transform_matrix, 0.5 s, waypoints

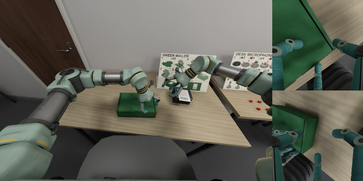R 547 -215 940, 4 54 -84, -32 -79 -53, 70, tips 0 -43 146, 37 21 145, -37 22 146. L 445 -81 901, 2 -34 -94, -9 -94 34, 70, tips 0 43 146, 35 -23 145, -38 -21 145. Base. Head 1 45. Camera 106 -1 1377, 70 1 -71, 1 -100 0
right matrix: 0.946 -0.322 0.038 0.547 -0.290 -0.787 0.544 -0.215 -0.145 -0.526 -0.838 0.940; gripper: 0.070; thumb: 0.000 -0.043 0.146; index: 0.037 0.021 0.145; middle: -0.037 0.022 0.146
left matrix: 0.996 -0.089 0.021 0.445 -0.077 -0.937 -0.341 -0.081 0.050 0.338 -0.940 0.901; gripper: 0.070; thumb: 0.000 0.043 0.146; index: 0.035 -0.023 0.145; middle: -0.038 -0.021 0.145
base: 0.000 0.000 0.000
head: 0.011 0.790

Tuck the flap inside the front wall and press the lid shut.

right matrix: 0.946 -0.323 0.035 0.547 -0.289 -0.788 0.544 -0.217 -0.148 -0.524 -0.839 0.941; index: 0.037 0.021 0.146
left matrix: 0.996 -0.091 0.021 0.446 -0.078 -0.935 -0.345 -0.081 0.051 0.342 -0.938 0.898; gripper: 0.069; index: 0.039 -0.025 0.146; middle: -0.031 -0.020 0.145
head: 0.010 0.790
